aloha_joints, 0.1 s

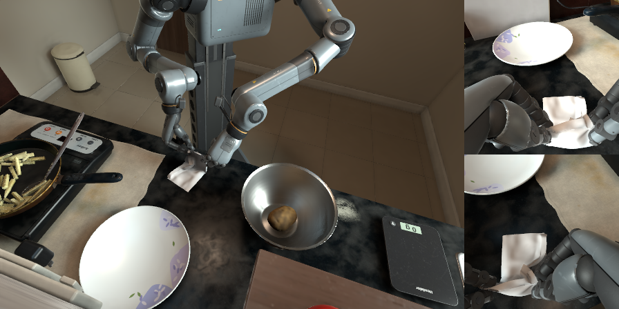R joints -35 20 -9 142 4 -85 113, 359 -289 927, 41 51 -76, 7 -84 -53, 0, tips 15 40 125, 24 53 126, 6 44 66, -13 42 59. L joints 76 15 -93 89 65 -34 66, 426 -253 936, -43 -22 -87, -70 69 17, 0, tips 14 -41 124, 24 -53 126, 6 -45 66, -13 -42 59. Torso joints 751. Camera 883 -445 1577, -53 33 -78, 45 89 7
[1.325, 0.260, -1.625, 1.555, 1.137, -0.592, 1.145, 0.00, 0.014, -0.041, 0.124, 0.024, -0.053, 0.126, 0.006, -0.045, 0.066, -0.013, -0.042, 0.059, -0.609, 0.349, -0.164, 2.483, 0.068, -1.476, 1.972, 0.00, 0.015, 0.040, 0.125, 0.024, 0.053, 0.126, 0.006, 0.044, 0.066, -0.013, 0.042, 0.059, 0.751]

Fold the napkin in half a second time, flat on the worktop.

[1.349, 0.192, -1.617, 1.473, 1.192, -0.657, 1.161, 0.00, 0.017, -0.051, 0.121, 0.023, -0.043, 0.122, 0.006, -0.045, 0.066, -0.013, -0.041, 0.059, -0.557, 0.331, -0.101, 2.450, 0.164, -1.539, 1.975, 0.00, 0.018, 0.052, 0.121, 0.023, 0.042, 0.122, 0.006, 0.044, 0.067, -0.013, 0.042, 0.059, 0.751]
